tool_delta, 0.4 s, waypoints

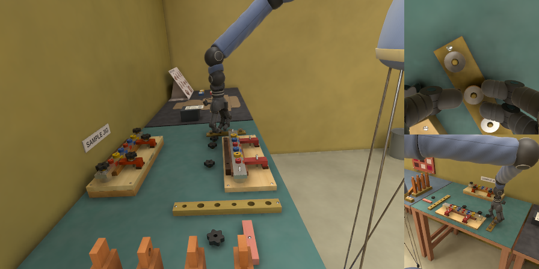R 56 403 1080, 0 100 0, 57 0 82, 21, tips 0 -22 159, 15 21 160, -15 21 160. Camera 426, -3 36 93, 100 9 0

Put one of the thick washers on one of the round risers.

R499500502500500500486t500506500i500491500m500491500
